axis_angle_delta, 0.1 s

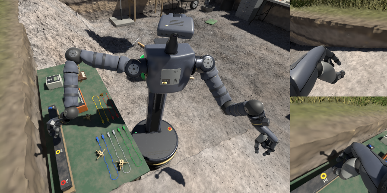R 298 -724 978, 35 -26 -90, -54 -84 3, 8, tips 15 30 124, 15 64 126, 7 43 74, -10 40 66, -22 39 60. L 607 330 1128, 44 -26 -86, -46 -89 3, 8, tips 15 -30 124, 16 -63 125, 6 -44 74, -10 -40 66, -21 -39 60. Base. Camera 846 -285 1831, -68 13 -72, 14 99 4

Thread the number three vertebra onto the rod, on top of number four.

right position: 0.1 0.2 -0.1; rotation: 0.00 0.00 1.00 1.2; gripper: 0.9; thumb: 0.0 -0.1 0.0; index: 0.0 0.1 0.0; middle: 0.0 0.0 0.0; ring: 0.0 0.0 0.0; little: 0.0 0.0 0.0
left position: 0.0 0.0 0.0; gripper: 0.8; thumb: 0.0 0.0 0.0; index: 0.0 0.1 0.0; middle: 0.0 0.0 0.0; ring: 0.0 0.0 0.0; little: 0.0 0.0 0.0
base: 0.0 0.0 0.0
